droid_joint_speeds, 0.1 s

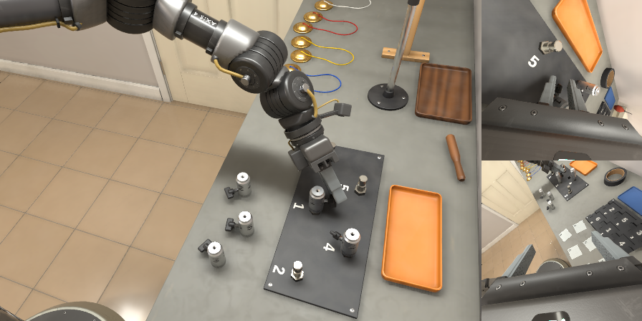R joints 80 29 -74 105 -54 7 -90, 517 8 258, 1 77 -64, 97 -17 -19, 110. L joints 67 65 -96 62 -22 18 -40, 627 583 50, 62 -25 -75, 47 -64 60, 24. Torso joints 824. Camera 718 159 658, -37 52 -77, 87 49 -9

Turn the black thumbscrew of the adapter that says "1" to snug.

[0.00, 0.00, 0.00, -0.03, 0.00, 0.02, -0.02, 0.00, 0.40, 0.22, -0.06, 0.66, -0.56, -0.79, -0.01, 0.79, 0.000]
